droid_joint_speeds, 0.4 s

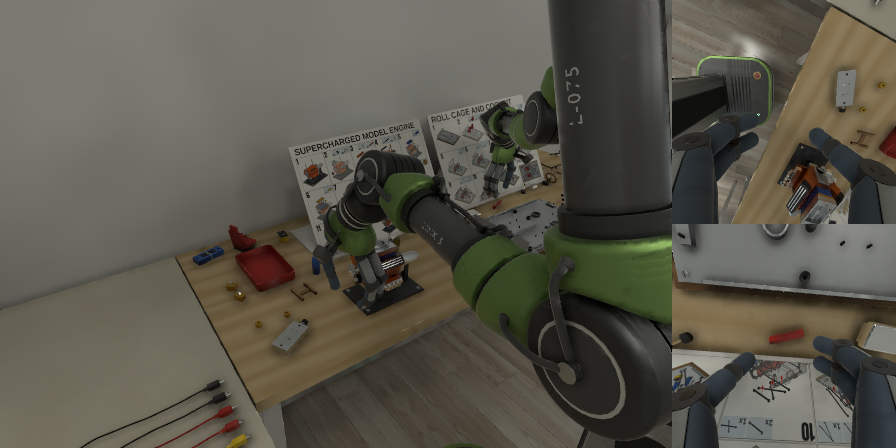R joints 53 12 67 -35 -55 -119, 334 -649 841, 0 0 -100, 18 98 0, 59, tips 0 -39 146, 12 38 147, -12 38 147. L joints -28 -29 125 -19 -60 -150, 321 125 952, 0 0 -100, 100 -4 0, 51, tips 0 35 145, 12 -33 147, -12 -34 147. Torso joints 782. Base. Camera -36 601 1421, 55 -68 -50, -79 -61 -3

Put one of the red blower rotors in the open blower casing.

[-0.01, 0.04, -0.21, -0.07, 0.14, 0.11, 0.53, 0.000, 0.000, 0.000, 0.000, 0.000, 0.000, 0.000, 0.000, 0.000, 0.00, 0.00, 0.00, 0.00, 0.00, 0.00, 0.60, 0.000, 0.000, 0.000, 0.000, 0.000, 0.000, 0.000, 0.000, 0.000, 0.000, 0.000, 0.000, 0.000]
